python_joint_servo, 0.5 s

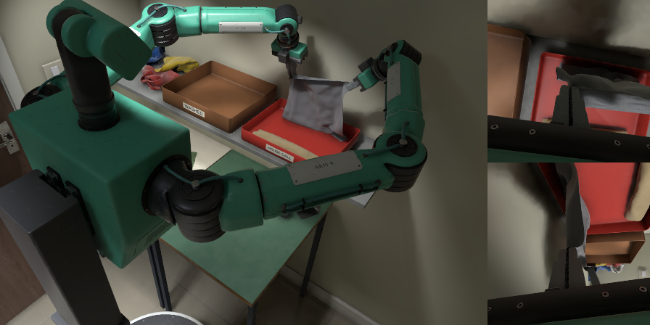R joints 99 42 -88 65 -57 70 -65, 779 -254 1392, 26 63 -73, -97 16 -20, 2. L joints 107 3 -100 57 -88 79 -126, 775 -37 1370, 36 -1 -93, 0 -100 1, 2. Torso joints 874. Base. Camera -263 -590 1960, 61 44 -66, 60 -80 3
right.servo_j([1.730, 0.741, -1.537, 1.134, -0.988, 1.217, -1.135])
right.gripper.move(0.002)
left.servo_j([1.870, 0.050, -1.746, 0.992, -1.530, 1.371, -2.195])
left.gripper.move(0.002)
torso.move(0.874)
base.move(0.000, 0.000, 0.000)

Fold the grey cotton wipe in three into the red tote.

right.servo_j([1.697, 0.797, -1.549, 1.228, -0.970, 1.224, -1.135])
right.gripper.move(0.000)
left.servo_j([1.850, 0.078, -1.763, 1.072, -1.475, 1.398, -2.157])
left.gripper.move(0.000)
